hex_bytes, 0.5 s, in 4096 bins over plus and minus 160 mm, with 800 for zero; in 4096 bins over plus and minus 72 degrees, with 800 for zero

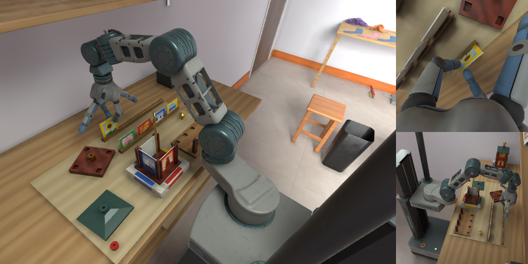R -300 557 651, -2 100 -3, -83 0 55, 13, tips 0 -16 158, 126 0 136, 0 16 157, -124 0 137. Base. Camera 655, 5 68 73, 100 -8 0

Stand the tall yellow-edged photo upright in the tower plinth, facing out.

800800800800800800FFC80086E7F58008008008007977F3800800800800800800
